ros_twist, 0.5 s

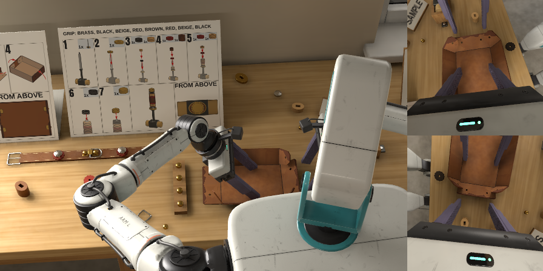R 466 -110 37, 3 25 -97, 99 -12 0, 84. L 482 33 20, -7 -57 -82, -99 11 0, 82. Base. Camera -490 271 1407, 63 -7 -77, -14 -99 -2

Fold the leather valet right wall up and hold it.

right_twist: {linear: {x: 0.001, y: 0.014, z: -0.025}, angular: {x: 0.09, y: -0.01, z: -0.03}}
right_gripper: {position: 0.084}
left_twist: {linear: {x: 0.000, y: 0.000, z: 0.000}, angular: {x: 0.00, y: 0.00, z: 0.00}}
left_gripper: {position: 0.082}
cmd_vel: {linear: {x: 0.000, y: 0.000}, angular: {z: 0.000}}
